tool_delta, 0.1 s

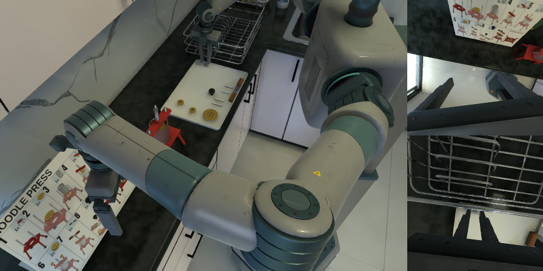R 11 996 1306, 0 100 1, 93 0 -36, 25. L -183 661 349, 0 100 0, 6 0 100, 128. Camera 1891, 0 77 64, 100 0 0

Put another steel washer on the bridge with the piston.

R500499507 L500500500500500500500
